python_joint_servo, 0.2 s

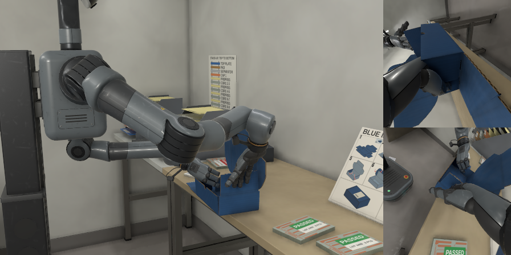R joints 40 49 -44 98 79 -77 -46, 549 -172 924, 0 -25 -97, 1 97 -25, 50, tips 79 63 101, 31 124 114, 6 134 117, -21 135 106. L joints -5 17 -17 102 53 -31 -112, 580 150 838, 87 4 -49, -5 100 -2, 0, tips 15 -41 123, 24 -54 125, 6 -45 63, -14 -43 56. Torso joints 737. Base. Camera -3 -1288 1344, 31 93 -18, 95 -32 -2
right.servo_j([0.693, 0.858, -0.771, 1.703, 1.371, -1.343, -0.804])
right.gripper.move(0.050)
right.move_thumb(0.079, 0.063, 0.101)
right.move_index(0.031, 0.124, 0.114)
right.move_middle(0.006, 0.134, 0.117)
right.move_ring(-0.021, 0.135, 0.106)
left.servo_j([-0.085, 0.303, -0.297, 1.777, 0.924, -0.545, -1.955])
left.gripper.move(0.000)
left.move_thumb(0.015, -0.041, 0.123)
left.move_index(0.024, -0.054, 0.125)
left.move_middle(0.006, -0.045, 0.063)
left.move_ring(-0.014, -0.043, 0.056)
torso.move(0.737)
base.move(0.000, 0.000, 0.000)

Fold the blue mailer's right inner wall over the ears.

right.servo_j([0.697, 0.855, -0.773, 1.697, 1.368, -1.346, -0.801])
right.gripper.move(0.096)
right.move_thumb(0.020, -0.009, 0.123)
right.move_index(0.030, 0.109, 0.122)
right.move_middle(0.006, 0.108, 0.124)
right.move_ring(-0.019, 0.111, 0.119)
left.servo_j([-0.085, 0.319, -0.308, 1.757, 0.974, -0.509, -2.013])
left.move_thumb(0.022, -0.068, 0.110)
left.move_index(0.022, -0.034, 0.115)
left.move_ring(-0.013, -0.043, 0.057)
